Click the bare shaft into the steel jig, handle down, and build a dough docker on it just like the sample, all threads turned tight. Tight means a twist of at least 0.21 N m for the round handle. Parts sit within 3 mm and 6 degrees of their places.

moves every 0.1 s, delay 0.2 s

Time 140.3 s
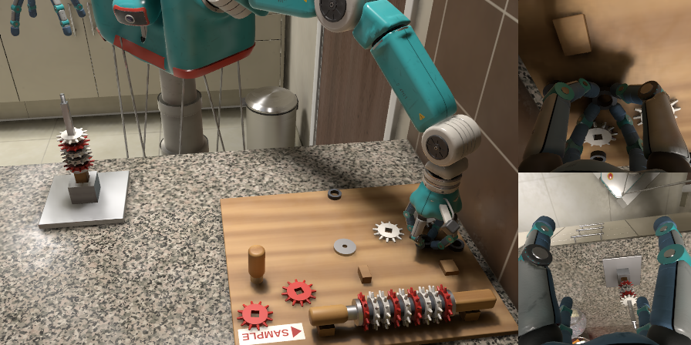C537 R393603513500600500571500429126t500427623i572500623m500572623r428500623e346575561 L577672423500600499427499432020t500517621i517500621m500484621r483500621e540580472

hold
hold
L500487500
L498474499
L486465497
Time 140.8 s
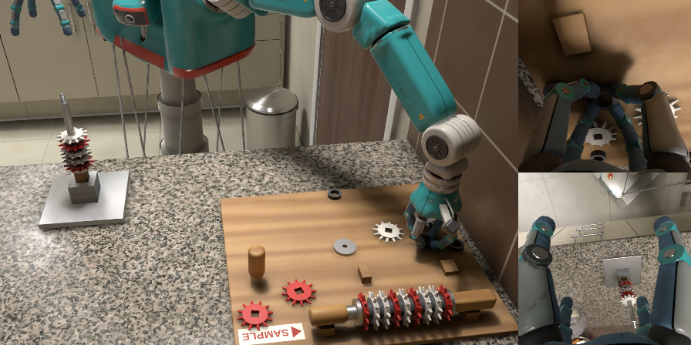C537 R393603513500600500571500429126t500427623i572500623m500572623r428500623e346575561 L577672424500600500427499432020t500517621i517500622m500484622r484500622e540580472

L473464495
L461472493
L454480491i484501492m500516492r517501492
L450483491
L449483493
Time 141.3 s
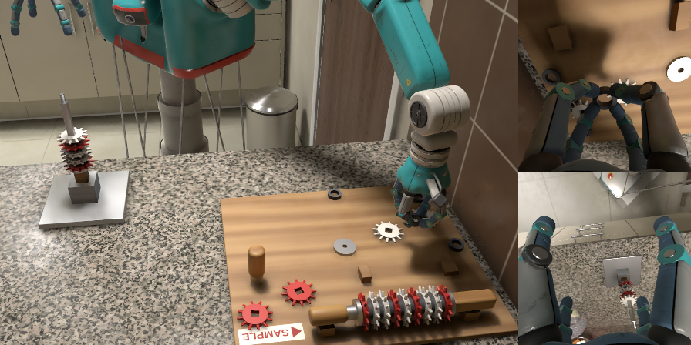C537 R393603513500600500571500429126t500427623i572500623m500572623r428500623e346575561 L566657422500600500427500431021t500517622i517500622m500483622r483500622e544568480

L449483495
L449484496i484501492r517501491
L449484497
L449484499
L449484501500500500500i484501492r517501491
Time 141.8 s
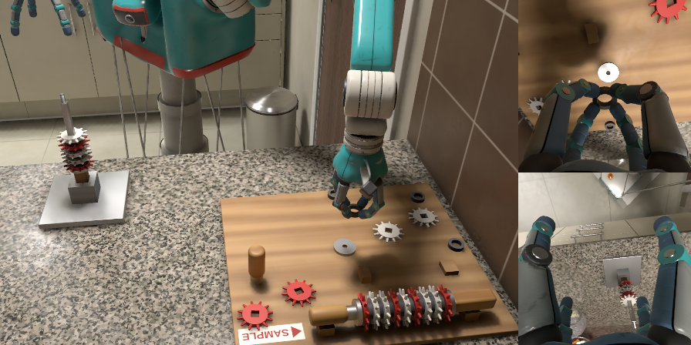C537 R393603513500600500571500429126t500427623i572500623m500572623r428500623e346575561 L538648418500600500427500432021t500517622i517500622m500483622r483500622e544564483

L449483503i484501492r517501491
L450483504i484501492r517501491
L449484506i484501492r517501491
L450484507i484501492r517501491
L450483509i484501492r517501491
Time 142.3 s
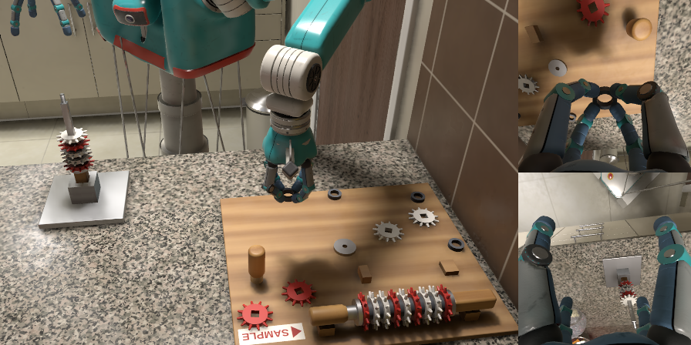C537 R393603513500600500571500429126t500427623i572500623m500572623r428500623e346575561 L510639418500600500427500432021t500517622i517500622m500483622r483500622e541565479

L450483510t500489495i484502492r517502491
L451483512i484502492r517502491
L451483513i484502492r517502491
L451483515i484502492r517502491
L452483516i484502492r517502491
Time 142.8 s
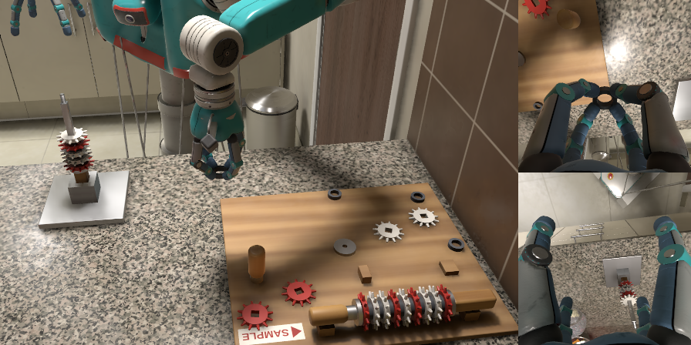C537 R393603513500600500571500429126t500427623i572500623m500572623r428500623e346575561 L482631423501600500427501432021t500517622i517500622m500483622r483500622e535568471

L453483518i484502492r517502491e472504481
L453483519i484502492r517502491
L453482521i484502492r517502491
L454482522i484502492r517502491
L455482523i484502492r518502491
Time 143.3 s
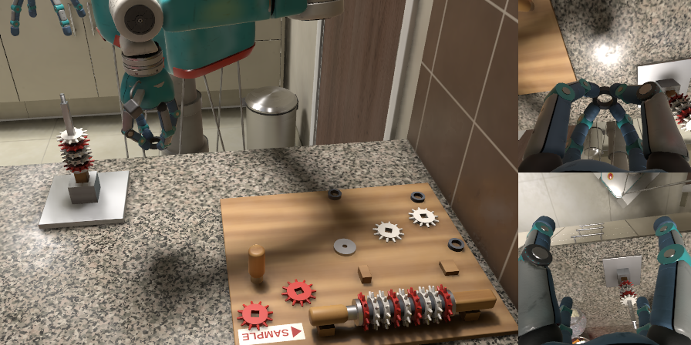C537 R393603513500600500571500429126t500427623i572500623m500572623r428500623e346575561 L456622432501600501427501432021t500517622i517500622m500483622r483500622e521572461

L456482525i484502492r518502491
L457481527i484502492r518502491
L458481528i484502492r518502491e459493494
L460483528i484502492r518502491
L465488525500500500500i484502492r518502491
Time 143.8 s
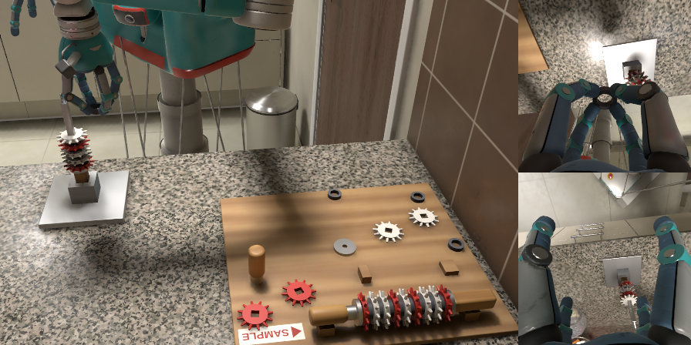C537 R393603512500600500571500429126t500427623i572500623m500572623r428500623e346575561 L429612446501600501427501432021t500517622i517500622m500483622r483500622e496571453

L473496520i484502492r518502490
L484507512i484502492r518502490
L493514506i484502492r518502490
L499510503i484502492r518502491
Li484503492r517503491
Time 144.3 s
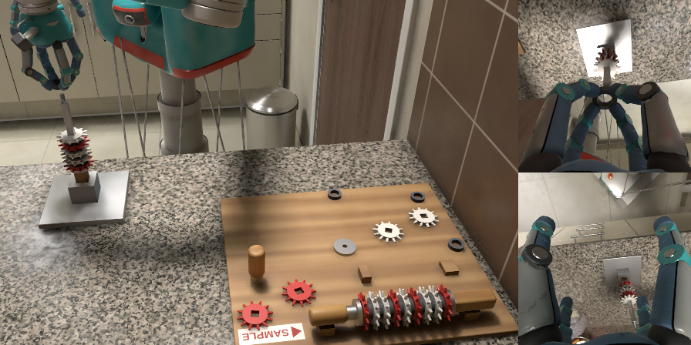C537 R392603513500600500571500429126t500427623i572500623m500572623r428500623e346575561 L414610456501600501427501432021t500517622i517500622m500483622r483500622e484571453

Li484503492r518503491
Li484503492r518503491
Li484503492r518503491
Li484503492r518503490
Li484503492r518503490
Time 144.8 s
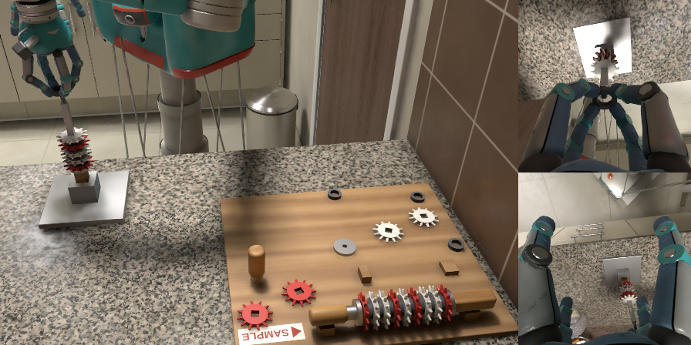C537 R393603512500600500571500429126t500427623i572500623m500572623r428500623e346575561 L413612457501600501427501432021t500517622i517500622m500483622r483500622e484572452

L502498501i484503492m499516492r518503490
Li484503492m499516492r518503490
Li484503492m499516492r518503490
Li484503492m499516492r518503490
Li484503492m499516492r518503490
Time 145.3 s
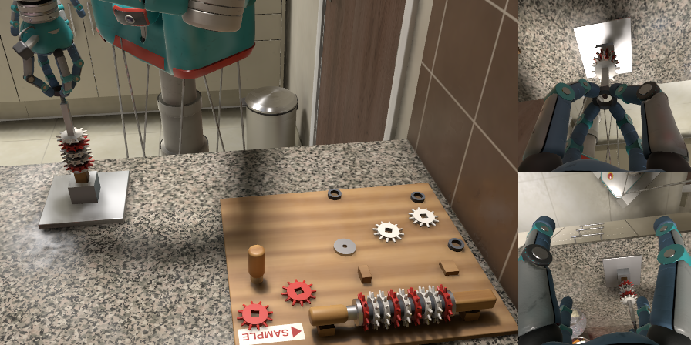C537 R393603512500600500571500429126t500427623i572500623m500572623r428500623e346575561 L414612457501600501427501432021t500517622i517500622m500483622r483500622e484572452

L501502501i484503492m499516492r518503490
L501506503501500500500i484503492m499516492r518503490
L501508504i484503492m499516492r518503490
L500508502i484503492m499516492r518503490
L500507501i484503492m499516492r518503490
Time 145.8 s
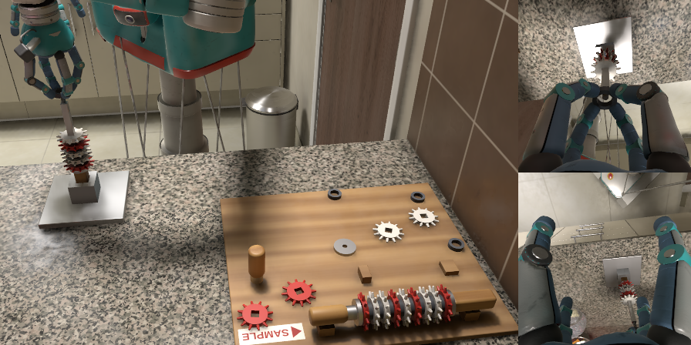C537 R393603513500600500571500429126t500427623i572500623m500572623r428500623e346575561 L414614457501600501427502432021t500517622i517500622m500483622r483500622e484573452

L501505501i484503492m499516492r518503490
L501503501i484503492m499516492r518503490
L501502501i484503492m499516492r518503490
L501501501i484503492m499516492r518503490
Li484503492m499516492r518503490
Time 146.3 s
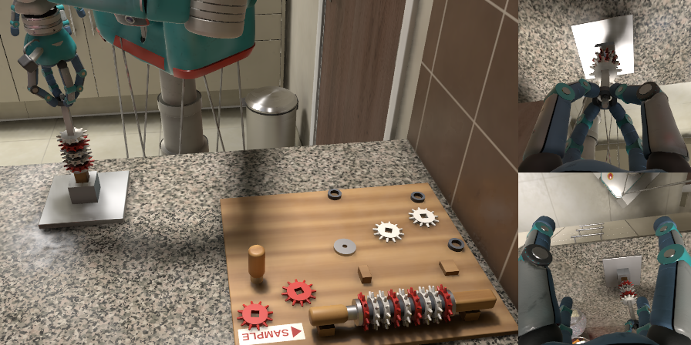C537 R393603512500600500571500429126t500427623i572500623m500572623r428500623e346575561 L414618458501600502427502432021t500517622i517500622m500483622r483500622e484574452

Li484503492m499515492r518503490
Li484503492m499515492r518503490
Li484503492m499515492r518503490
L500504501i484503492m499515492r518503490
L500514501500500501500i484503492m499515492r518503490
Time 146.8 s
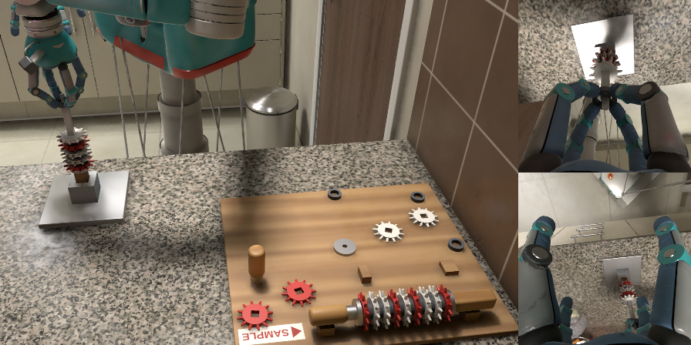C537 R393603512500600500571500429126t500427623i572500623m500572623r428500623e346575561 L414618458501600502427502432021t500517622i517500622m500483622r483500622e485575452

L501522501i484503492m499515492r518503490
L502525500i484503492m499515492r518503490
L501523501t500494498i492502497m500508497r510502496
L500517501500500501500t500499500i499500500m500501500r501500500
L501509501t500501500i501500500m500499500r499500500
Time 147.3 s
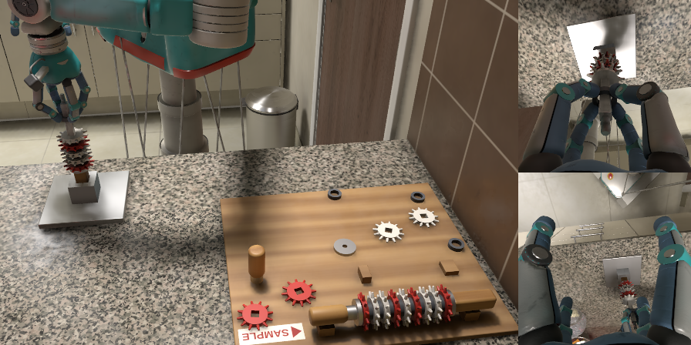C537 R393603512500600500571500429126t500427623i572500623m500572623r428500623e346575561 L414627457500600502427502432021t500517622i517500622m500483622r483500622e485579451

Lt500503500i503500500m500497500r498500500
L501499501t500504499i504500499m500497499r497500499
Lt500505500i505500500m500495500r495500500
Lt500504500i505500500r495500500
Lt500503501i504500501m500496501
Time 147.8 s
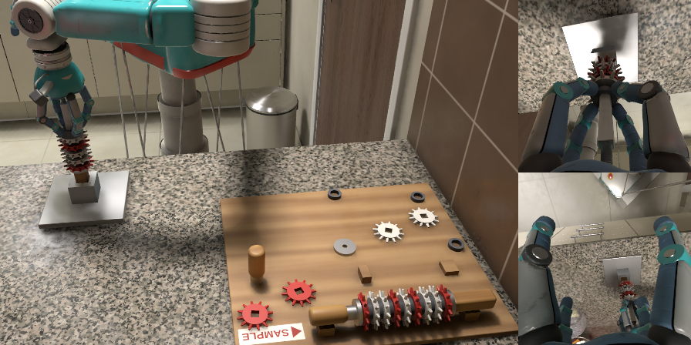C537 R393603513500600500571500429126t500427623i572500623m500572623r428500623e346575561 L414632458500600502427501432027t500520622i520500622m500480622r480500623e486581451

L500492500t500502501
L500479500i502500501
L500465501t500501500
L501453501m500499500r499500501
L507452496500498500500t500508500i508500500m500491500r491500501
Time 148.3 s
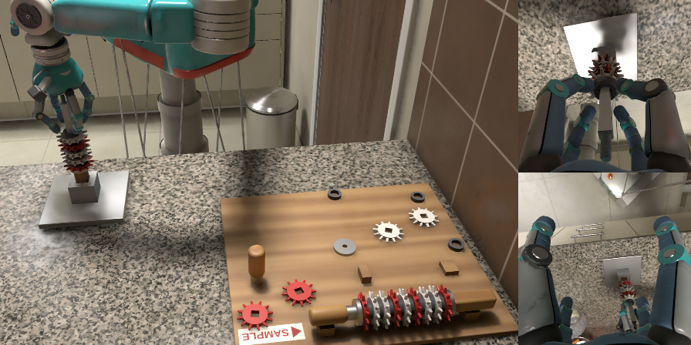C537 R393603512500600500571500429126t500427623i572500623m500572623r428500623e346575561 L414629457500600502427501432036t500525623i525500623m500475623r475500623e486579451

L517459489500496499500t500510500i510500500m500490500r490500500
L528478481500495499500
L537500475500493500500
L542514473500492500500r498500500e542502505
L543518472500492500500e542500508
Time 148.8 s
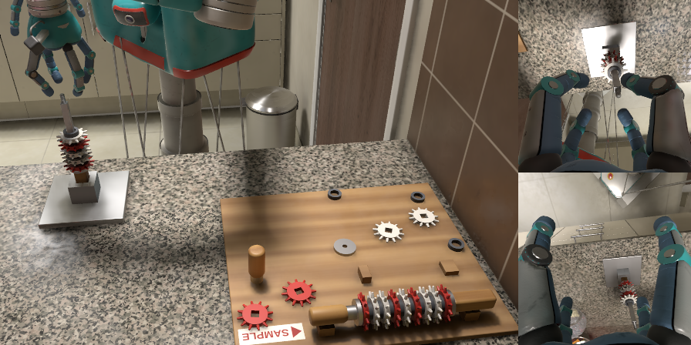C537 R392603513500600500571500429126t500427623i572500623m500572623r428500623e346575561 L420609453500600502431501428054t500534623i533500623m500467623r467500623e491571453

L543518472499492500500
L544518472499492499500
L543517472500492499500
L543518472500492500500
L544518473499492500500
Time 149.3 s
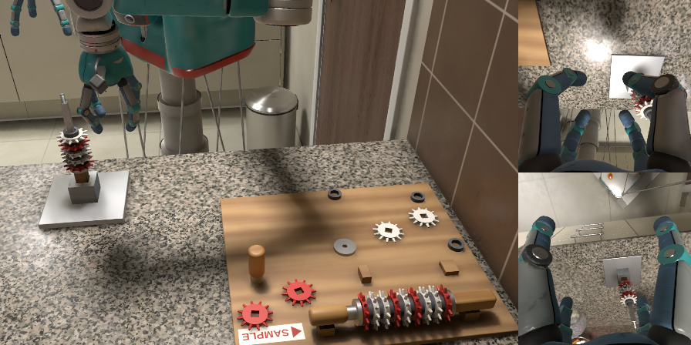C537 R393603513500600500571500429126t500427623i572500623m500572623r428500623e346575561 L444618437500600501442501418057t500535623i535500623m500465623r465500623e512572457

L545517473499492500500
L544517474500492500500
L544517474500492500500
L544517474499492499500
L544518474499492499500
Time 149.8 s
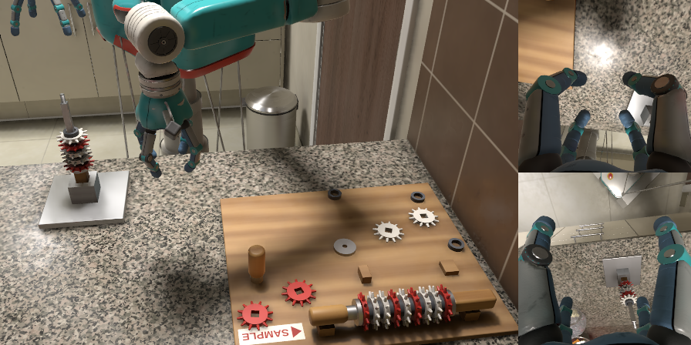C537 R393603513500600500571500429126t500427623i572500623m500572623r428500623e346575561 L467628422499600501456501410057t500535623i535500623m500465623r465500623e526572464

L544518475500492500500
L545517475500492500500
L545518475499492499500
L544519475499492499500
L543522476499492500500
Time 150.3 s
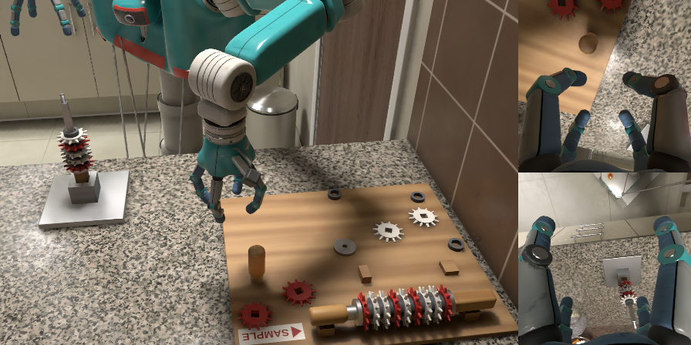C537 R393603513500600500571500429126t500427623i572500623m500572623r428500623e346575561 L491639408500600501470501405057t500535623i535500623m500465623r465500623e531573466

L541524478500492500500
L534525482500494500500
L522528488499496500500
L513529494e492512494
L505527498e493511495
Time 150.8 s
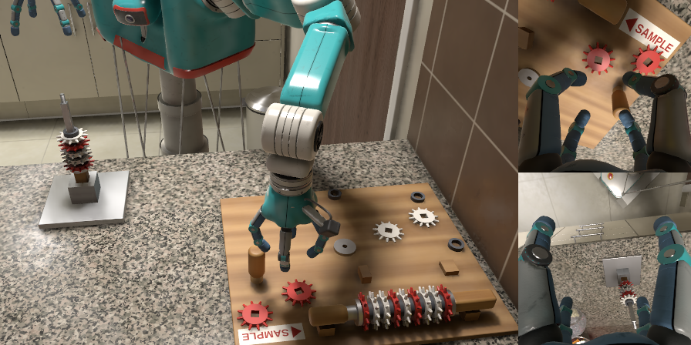C537 R393603512500600500571500429126t500427623i572500623m500572623r428500623e346575561 L514652395500600501484501401057t500535623i535500623m500465623r465500623e528581463

L501519500
hold
hold
L500498501
hold
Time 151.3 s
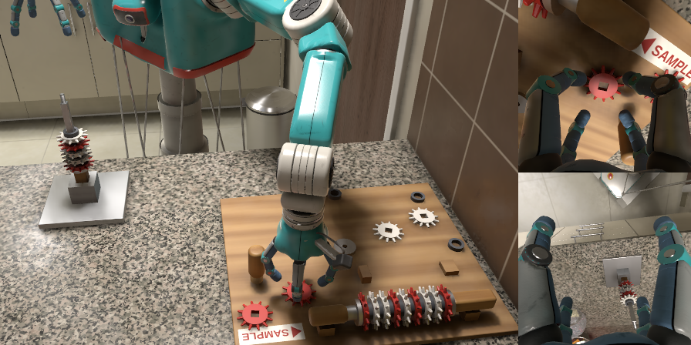C537 R393603512500600500571500429126t500427623i572500623m500572623r428500623e346575561 L517664393500600500486500401057t500535623i535500623m500465623r465500623e525587461

hold
L501506501500499500500
L501512502
L501514502500499500500
L501511501
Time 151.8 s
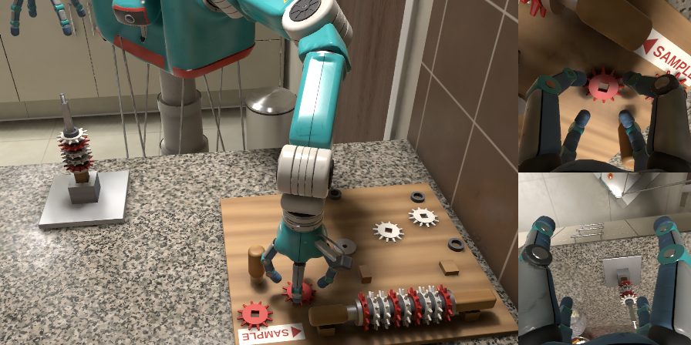C537 R393603513500600500571500429126t500427623i572500623m500572623r428500623e346575561 L517667393500600500486500401057t500535623i535500623m500465623r465500623e525588461

L501509501
L501507501
L501504501
hold
hold
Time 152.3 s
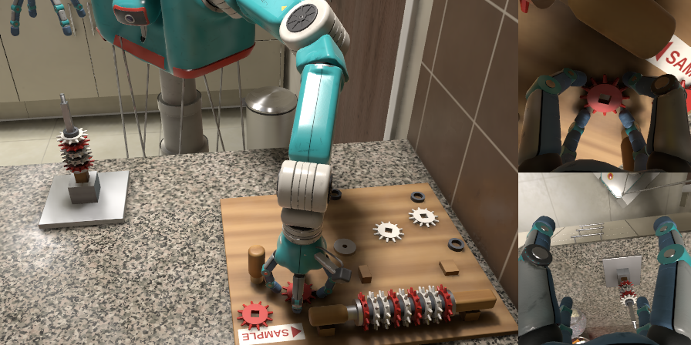C537 R393603513500600500571500429126t500427623i572500623m500572623r428500623e346575561 L517671394500600500487500401057t500535623i535500623m500465623r465500623e524591460

Lt500496500i496500500m500504500r504500500
Lt500488500i488500500m500512500r511500500
Lt500488500
Lt500489500i488500500m500512500r512500500
Lt500495500i494500500m500505500r505500500
Li494500500m500506500r505500500
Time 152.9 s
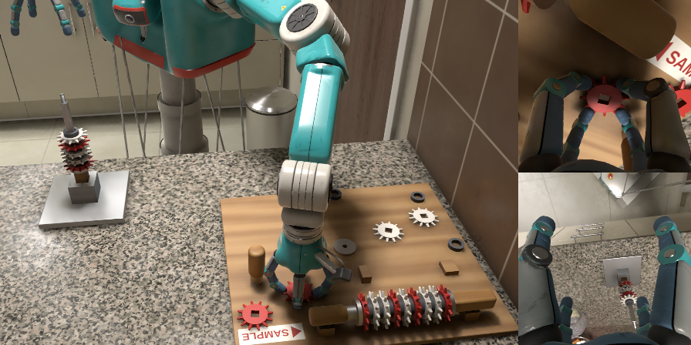C537 R393603513500600500571500429126t500427623i572500623m500572623r428500623e346575561 L517671394500600500487500401039t500526623i527500623m500473623r473500623e524591460

Li496500499m500504499r503500499
Lt500491496i489500495m500512495r511500496
L500502500t500486494i481500491m500519491r518500492
Lt500483492i478500489m500523489r522500490
Lt500484493i479500490m500521490r521500491
Lr520500491
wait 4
L500488500
L500473500
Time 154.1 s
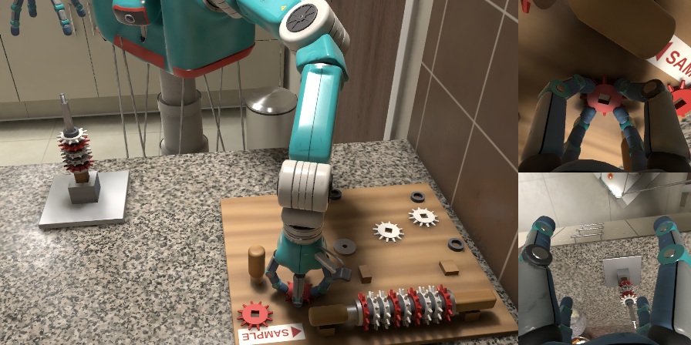C537 R393603513500600500571500429126t500427623i572500623m500572623r428500623e346575561 L517671394500600500487500401034t500523623i524500623m500476623r476500623e524591460

L499458501
L495450504
L483453510500501499500
L469463517500502500500
L461470522500503500500
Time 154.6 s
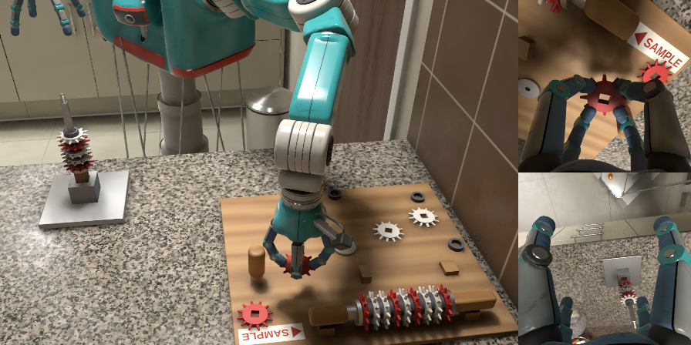C537 R393603513500600500571500429126t500427623i572500623m500572623r428500623e346575561 L515653395500600500487500401034t500523623i524500623m500476623r476500623e528582463

L457474524501504500500
L456477525501504500500
L456479526501503501500
L456480526500503501500
L455480527500503500500
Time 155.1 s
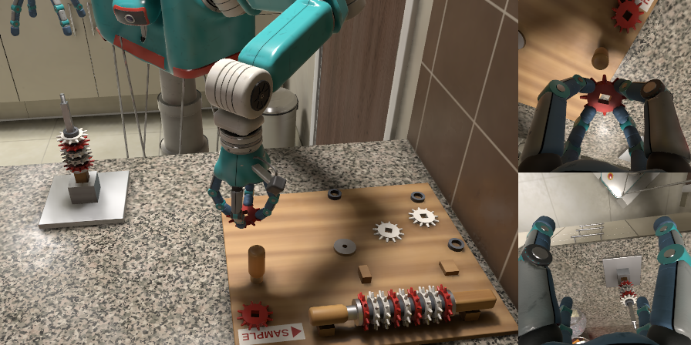C537 R393603512500600500571500429126t500427623i572500623m500572623r428500623e346575561 L493639407501600500481500402034t500523623i524500623m500476623r476500623e531573467

L455480527501503500500
L456480526501503500500
L457480527500504501500
L457480528500504501500e482498490
L457480528501503500500
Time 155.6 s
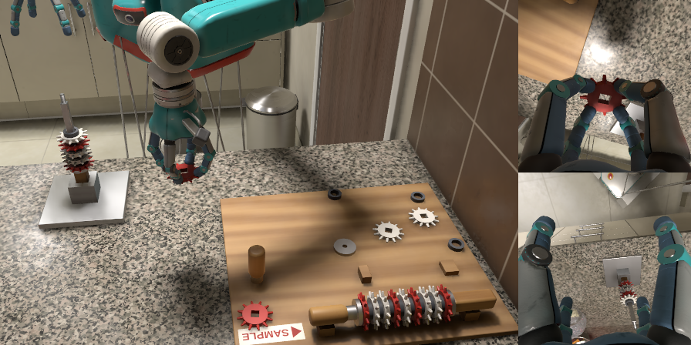C537 R393603512500600500571500429126t500427623i572500623m500572623r428500623e346575561 L468628421501600500475501403034t500523623i524500623m500476623r476500623e527572464

L456480528501503500500
L457480528500504500500
L457480529500504500500i480501491m500520491r520501491
L457479529500503501500
L457480529501503501500
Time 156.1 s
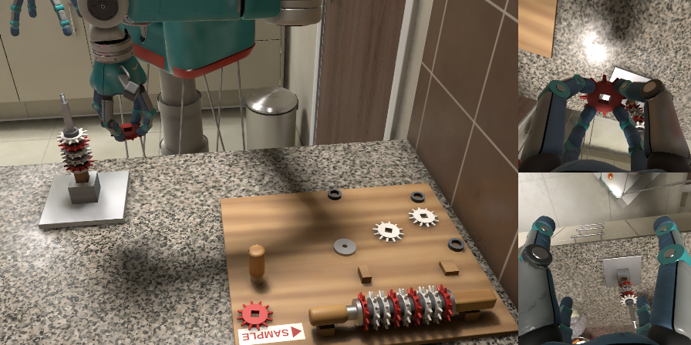C537 R393603512500600500571500429126t500427623i572500623m500572623r428500623e346575561 L444618436501600501468501405034t500523623i523500623m500476623r476500623e514572458

L457480529501504500500e459493493
L459481529500504500500
L464486526500503500500
L471494521
L483505513500501500500
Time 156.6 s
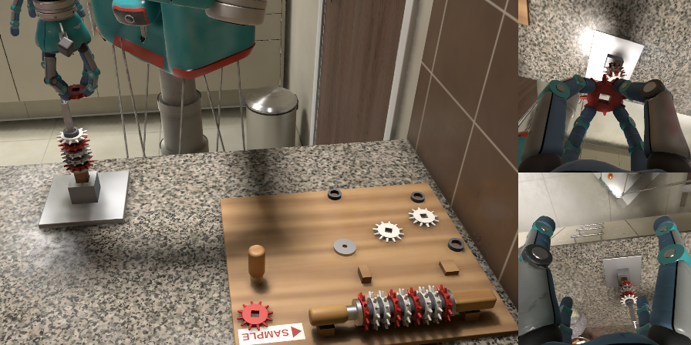C537 R392603513500600500571500429126t500427623i572500623m500572623r428500623e346575561 L421608452501600501462501408034t500523623i524500623m500476623r476500623e493570453

L493513506500501501500
L499510502
L501503501
L501499501
hold
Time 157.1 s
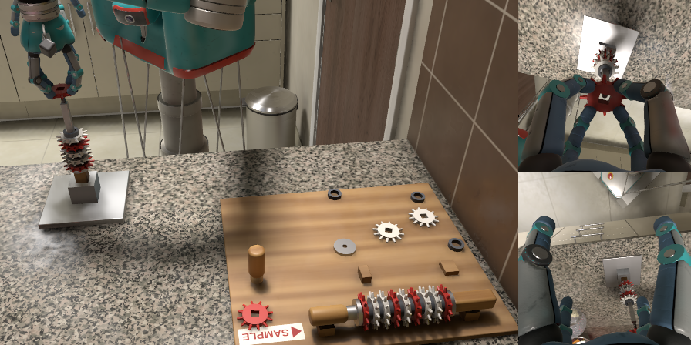C537 R393603512500600500571500429126t500427623i572500623m500572623r428500623e346575561 L414612456500600501460501408034t500523623i524500623m500476623r476500623e485571453

L500499501
L500503503i480501492r520501491
L499508504500501499500
L499509503
L500508502500500500500i480501491r520501491
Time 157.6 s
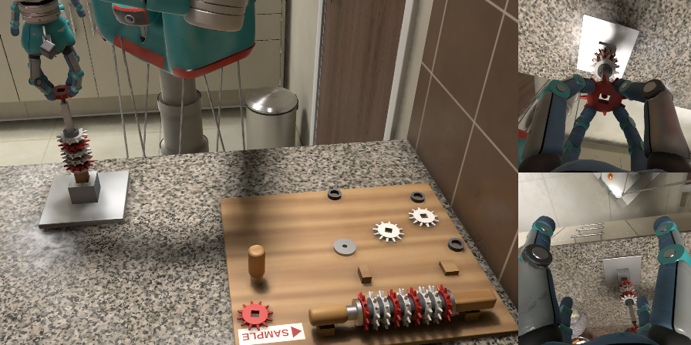C537 R393603512500600500571500429126t500427623i572500623m500572623r428500623e346575561 L414613457500600501460502408034t500523623i523500623m500476623r476500623e485572452

L501506501
L501504501i480501491r520501491
L501503501i480501491r520501491
L501502501i480501491r520501491
Li480501491r520501491
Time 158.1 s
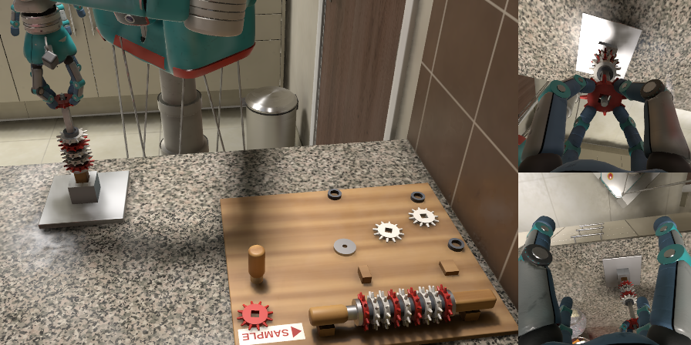C537 R393603512500600500571500429126t500427623i572500623m500572623r428500623e346575561 L414617458501600502460502408034t500523623i523500623m500476623r476500623e484574452

Li480501491r520501491
Lt500484493i480501491r520501491
Li480501491r520501491
L500500500i480501491r520501491
L500509501i480501491r520501491
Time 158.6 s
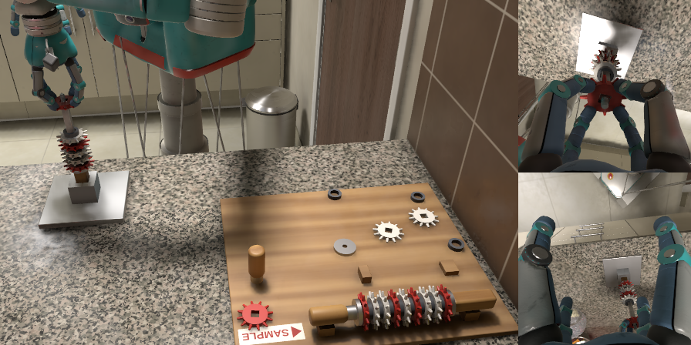C537 R393603512500600500571500429126t500427623i572500623m500572623r428500623e346575561 L414618458501600502460502408034t500523623i523500623m500476623r476500623e484574452

L501518501i480501491r520501491
L501523501i480502491r520501491
L501524501t500488495i485501494m500515494r515501494
L501519501t500496498i495500498m500505498r505500498
L501512501t500501500i501500500m500499500r499500500
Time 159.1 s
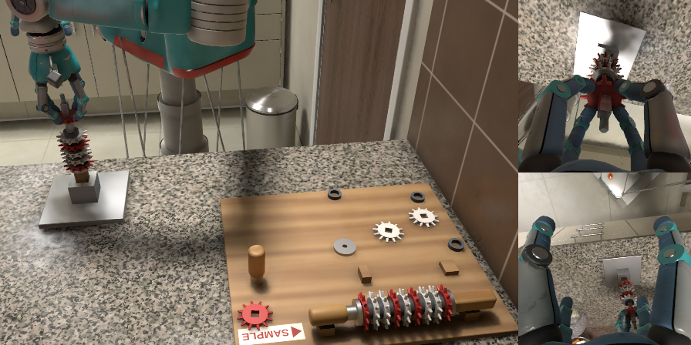C537 R393603512500600500571500429126t500427623i572500623m500572623r428500623e346575561 L414626458501600502460502408034t500523623i523500623m500476623r476500623e485577451

L501505501t500502500i502500500m500498500r498500500
Lt500503500i503500500m500497500r497500500
Lt500504500i504500500m500496500r496500500
Lt500507500i506500500m500494500r493500500
Lt500505500m500496500r496500500
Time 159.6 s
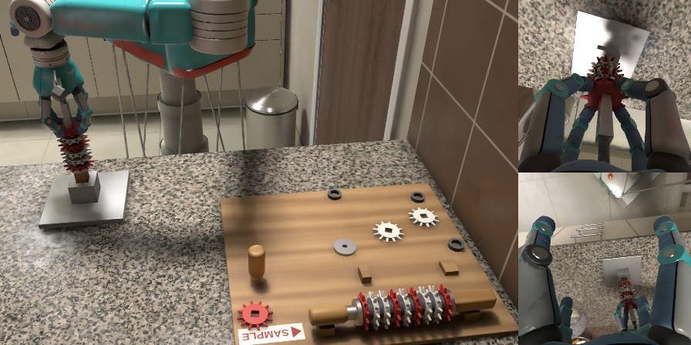C537 R393603512500600500571500429126t500427623i572500623m500572623r428500623e346575561 L414631458501600501460502408041t500527623i527500623m500473623r473500623e485580451

hold
L500496501m500499500
L500486500
L500472500
L501458500
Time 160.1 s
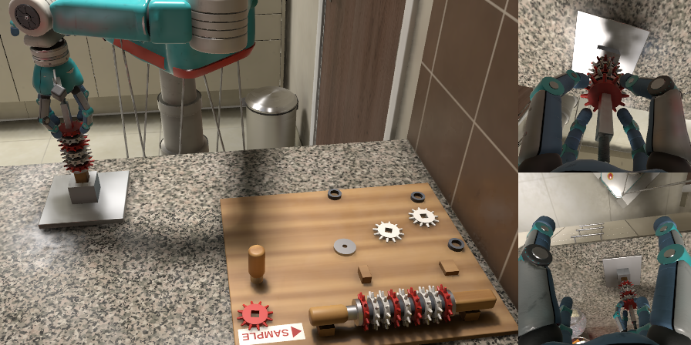C537 R393603512500600500571500429126t500427623i572500623m500572623r428500623e346575561 L414629457501600502460502408050t500532623i532500624m500469623r469500623e485579451

L502451499t500495500i495500500m500505500r504500500
L508457487500501500500t500494500i494500500r505500500
L515468474t500494500i494500500m500505500
L521488463500502500500t500496500i495500500m500504500r505500500
L525504456500503500500t500495498i493500498m500506498r506500498
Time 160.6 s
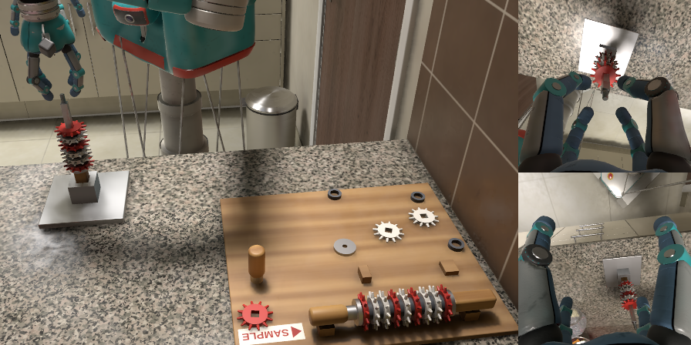C537 R392603513500600500571500429126t500427623i572500623m500572623r428500623e346575561 L416609453501600501459502409042t500527623i528500624m500472623r472500623e485572452

L529512454500503500500t500499500i498500500m500502500r502500500
L531513456499503500500
L533512459499503500500
L536511461499503500500i501500500
L539511463500503500500e519501503
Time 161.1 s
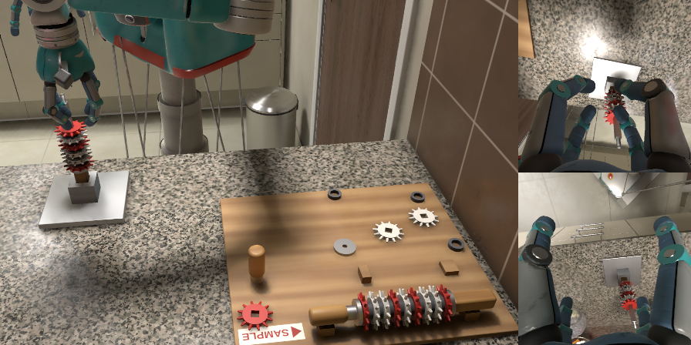C537 R393603512500600500571500429126t500427623i572500623m500572623r428500623e346575561 L430613430500600502454502411035t500524623i523500623m500476623r476500623e496573453

L541511465500503500500
L543511468499503500500
L545511472499503500500
L547510475500503500500
L549510478500503500500
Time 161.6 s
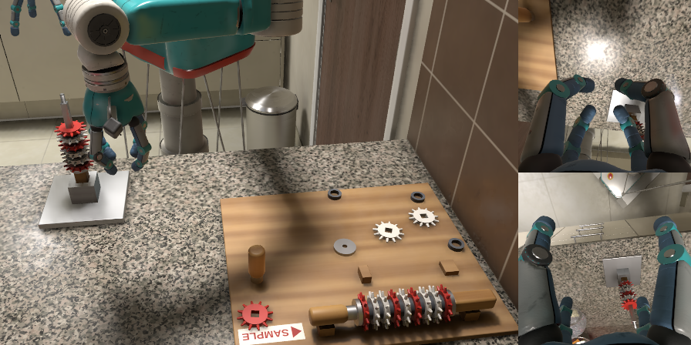C537 R393603512500600500571500429126t500427623i572500623m500572623r428500623e346575561 L452620410500600501449501414036t500525623i524500623m500476623r476500623e507575455

L551511482499503500500
L552511485499503500500
L553510488500502500500
L553510492500502500500
L553510496500503500500
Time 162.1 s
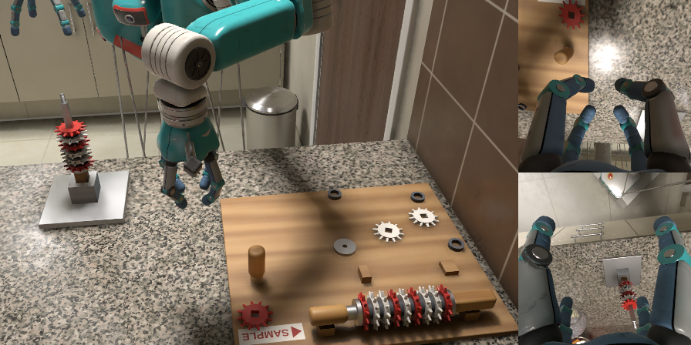C537 R393603513500600500571500429126t500427623i572500623m500572623r428500623e346575561 L483627399500600501445501417036t500525623i524500623m500476623r476500623e521576460

L554510499500503500500
L554510503500503500500
L555511507500503500500
L554511511500503500500
L552510514500502500500
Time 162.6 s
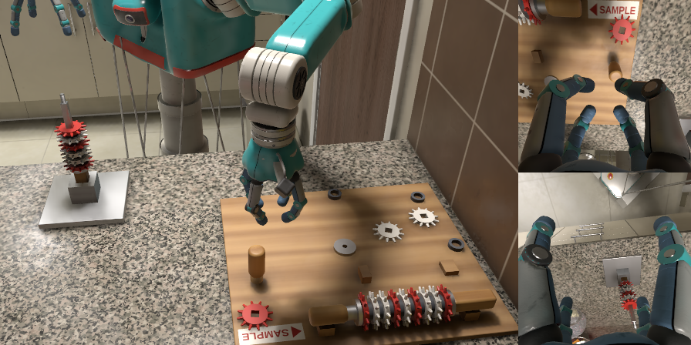C537 R393603512500600500571500429126t500427623i572500623m500572623r428500623e346575561 L509633399500600501440501420036t500525623i524500623m500476623r476500623e530574466

L550510518500502500500
L550510521500503500500
L548510524500503500500
L547511528500503500500
L546511531500503500500e511487520
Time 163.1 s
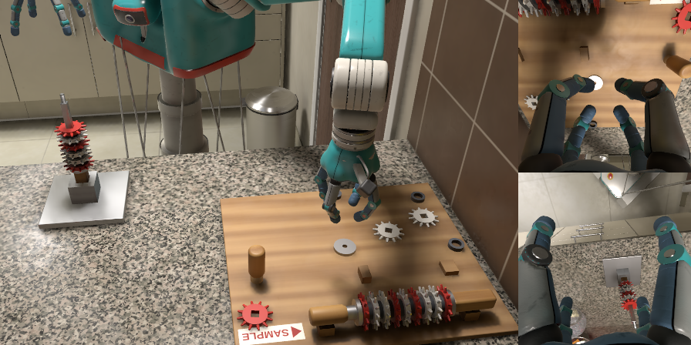C537 R393603513500600500571500429126t500427623i572500623m500572623r428500623e346575561 L537639407500600501436501423036t500525623i524500623m500476623r476500623e539568476

L543510534500503500500e511489520
L539510536500503500500
L538511539500502500500
L535511541500502500500
L533511543500503500500
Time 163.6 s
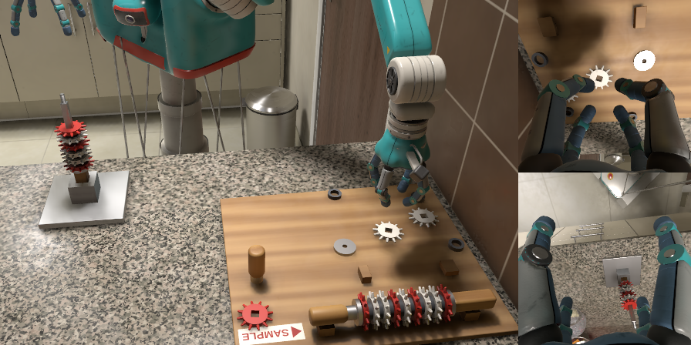C537 R393603513500600500571500429126t500427623i572500623m500572623r428500623e346575561 L560646425500600500432500427036t500525623i524500623m500476623r476500623e545560487

L531511544500503500500
L528511544500503500500e508495518
L523515539500503500500e509500515
L518520531500502500500e507505508
L511524519e504510497
